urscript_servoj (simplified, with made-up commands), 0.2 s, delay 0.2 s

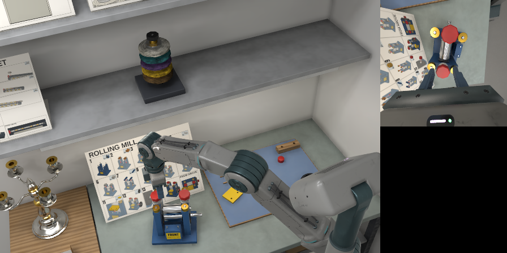R joints -52 42 -18 69 12 70 129, 522 415 232, 0 0 -100, -100 8 0, 46. Torso joints 580. Base. Camera -442 553 1417, 71 -20 -68, -33 -94 -6
servoj([-0.9034, 0.7357, -0.3068, 1.2081, 0.2181, 1.2272, 2.2485])
rq_move(149)
set_torso([0.580])
set_base([0.000, 0.000, 0.0000])

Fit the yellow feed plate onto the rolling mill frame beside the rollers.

servoj([-0.8515, 0.5220, -0.3061, 1.6000, 0.1576, 1.0439, 2.0064])
rq_move(140)
set_base([0.000, 0.000, 0.0002])
